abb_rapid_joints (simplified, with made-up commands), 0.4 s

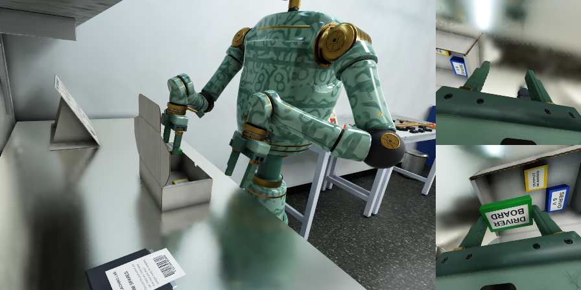R joints 31 8 -43 98 75 -139 99, 418 -66 1034, 13 -1 -99, -2 100 -1, 82. L joints 12 45 -39 132 69 -116 93, 327 220 1036, 28 -1 -96, 0 100 -1, 67. Torso joints 529. Base. Camera 721 748 1353, -49 -81 -33, -87 49 10
T_ROB_R: MoveAbsJ [30.7,7.7,-43.3,98.1,74.6,-139.3,99.0], v10, fine, tool0;
T_ROB_R: g_MoveTo 82.1;
T_ROB_L: MoveAbsJ [12.5,44.8,-39.4,132.0,68.8,-116.5,93.4], v10, fine, tool0;
T_ROB_L: g_MoveTo 67.2;
Set_torso [529.1];
Set_base [0.0,0.0,0.0];

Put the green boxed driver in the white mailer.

T_ROB_R: MoveAbsJ [32.0,4.3,-44.9,94.7,72.0,-137.0,99.0], v80, fine, tool0;
T_ROB_R: g_MoveTo 76.6;
T_ROB_L: MoveAbsJ [12.6,44.8,-39.4,131.9,68.9,-116.6,93.5], v10, fine, tool0;
Set_base [-0.1,0.0,0.0];
